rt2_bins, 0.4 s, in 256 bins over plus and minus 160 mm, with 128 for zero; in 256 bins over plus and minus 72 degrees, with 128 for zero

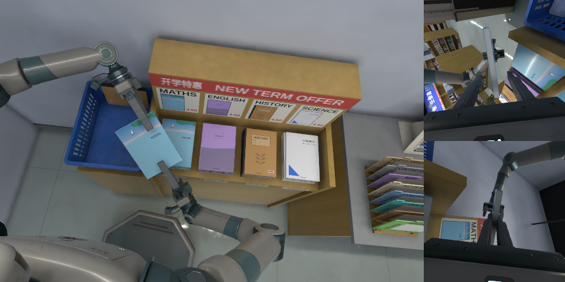R 416 -55 295, 53 62 58, -55 -26 79, 12. L 521 11 390, -54 -61 -58, 55 26 -79, 70. Base. Camera 194 -207 1248, 35 -1 -94, 21 -97 9

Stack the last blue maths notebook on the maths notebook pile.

0 126 110 111 125 143 117 255 159 164 131 136 118 125 116 128 128 128
